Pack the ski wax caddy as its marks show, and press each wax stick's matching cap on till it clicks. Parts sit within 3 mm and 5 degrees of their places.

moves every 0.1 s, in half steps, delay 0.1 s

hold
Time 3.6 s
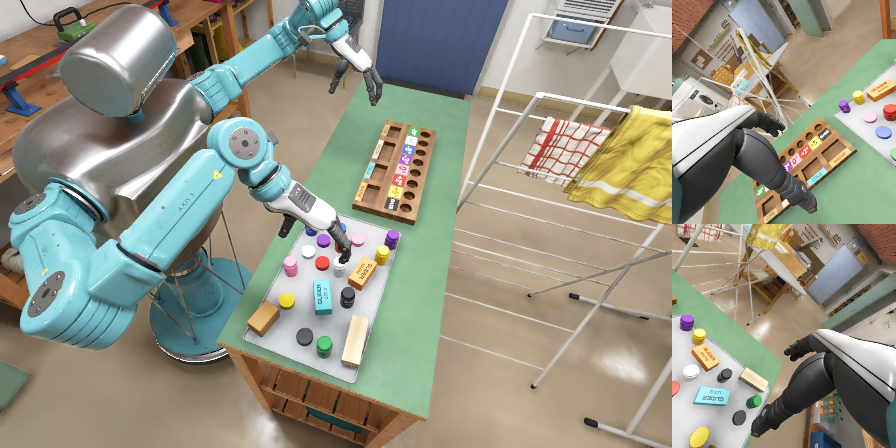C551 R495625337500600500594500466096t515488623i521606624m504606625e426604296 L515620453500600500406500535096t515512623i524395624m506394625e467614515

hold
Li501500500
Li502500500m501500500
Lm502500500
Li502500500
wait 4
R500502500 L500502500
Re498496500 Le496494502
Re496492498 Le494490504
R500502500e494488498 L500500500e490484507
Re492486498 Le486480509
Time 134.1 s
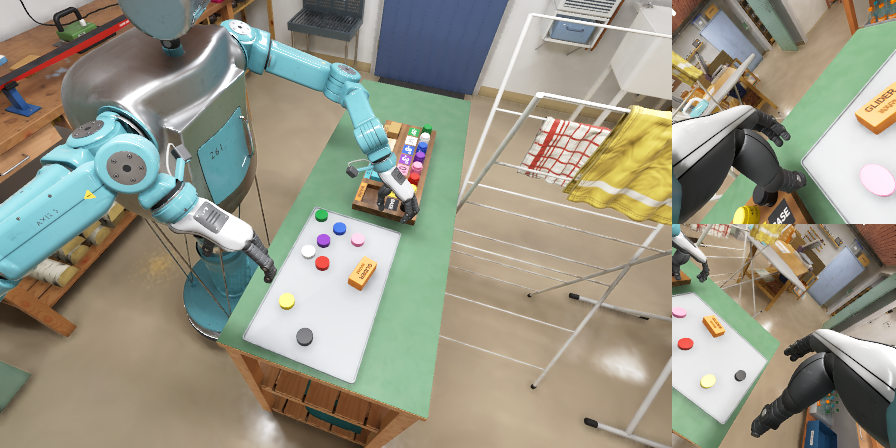C551 R464625327500600500595500469096t515488623i521606624m504606625e383603298 L545675398500600499414500552053t515487625i524419626m507419625e509631486

L444500399500502500500e486500408
L442502399500502500500e480498406
L444508405
L450512413500502500500
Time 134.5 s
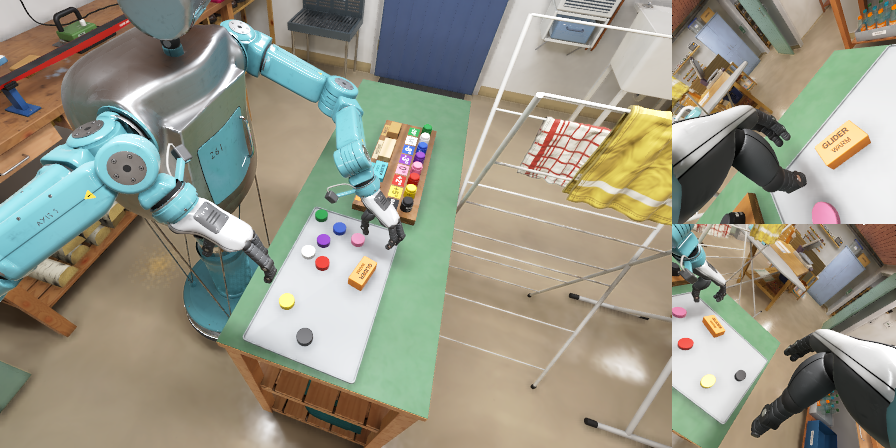C551 R464625327500600500595500469096t515488623i521606624m504606625e383603298 L531676374500600500415500553053t515487625i524419626m507419625e504631461

L465518437500504500500e477494440
L477520460e487486464
L492514484e496490484
hold
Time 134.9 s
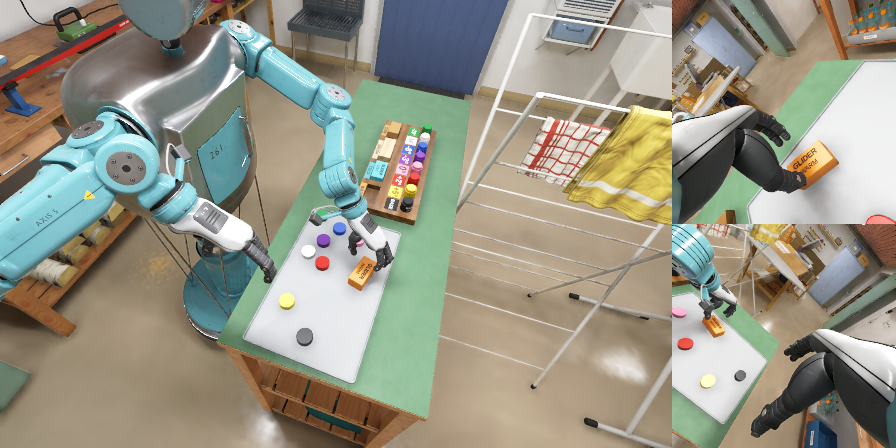C551 R464625327500600500595500469096t515488623i521606624m504606625e382603298 L526679365500600500416500554053t515487625i524419626m507419625e501629452

hold
L500500500
hold
L500510500
L500526500e500498498
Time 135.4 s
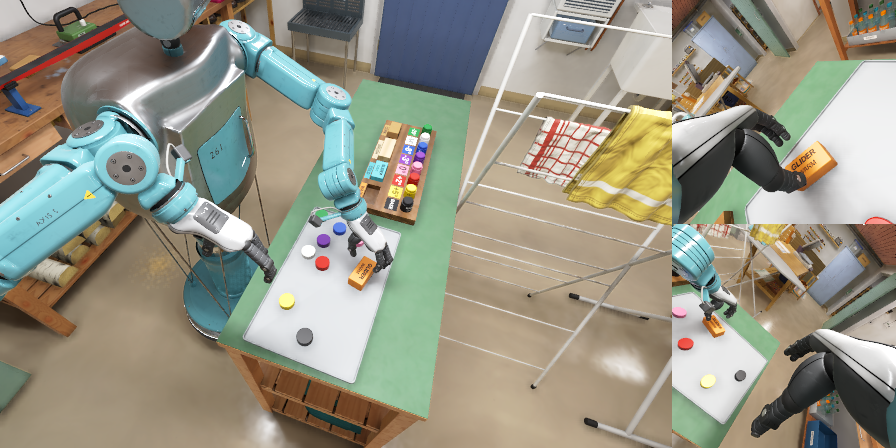C551 R464625327500600500595500469096t515488623i521606624m504606625e382603298 L526680365500600500416500554053t515487625i524419626m507419625e501630452

L500542500e498500496
L500550500e494512496
L500550502t500493500i500505500m500505500
L500538502
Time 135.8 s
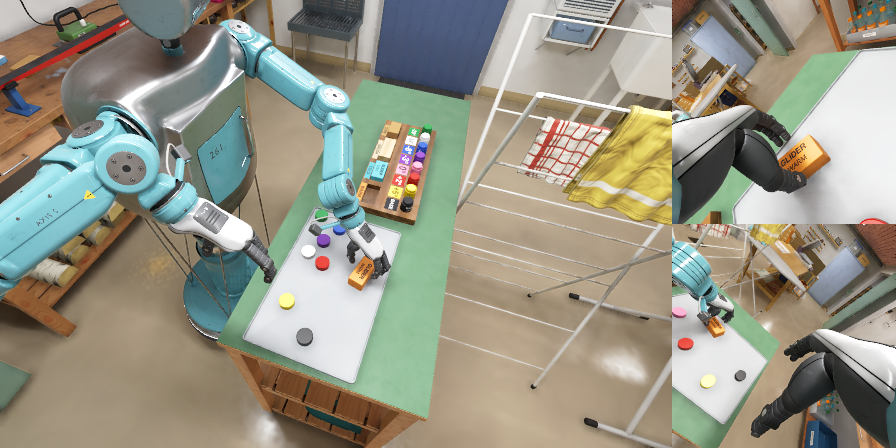C551 R464625327500600500595500469096t515488623i521606624m504606625e382603298 L526688365500600500416500554053t515487625i524419626m507419625e500630452

L500520500i500506500m500505500
L500508500t500495500i500507500m500505500
L500502500500500498500t500496500i500507500m500505500
L500500500t500499500i500502500m500505500
